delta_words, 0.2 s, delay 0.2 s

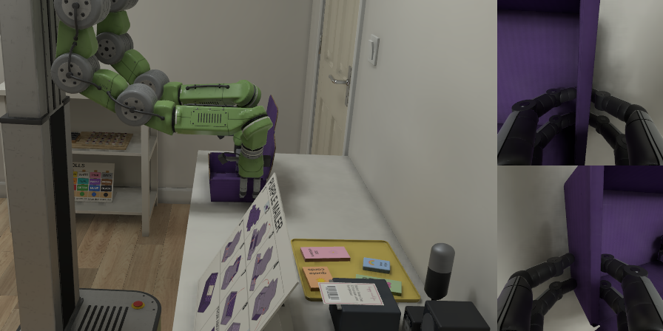R 33 655 1568, -2 93 38, -6 -38 92, 10, tips 18 -14 144, 18 12 143, -18 12 144, -18 -12 143. L 17 676 1792, 1 100 0, -10 0 100, 7, tips 18 12 144, 18 -11 142, -18 -11 142, -18 11 144. Base. Camera 689, 2 34 94, 100 -5 0

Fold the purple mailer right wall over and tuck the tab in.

R right 1 down 1 near 2 tipaway 0t500499499i500499499m500496498r500500501 L left 6 down 14 away 1 tipleft 1 close 2t500497500i500500501m500501500r500494498 B500500500
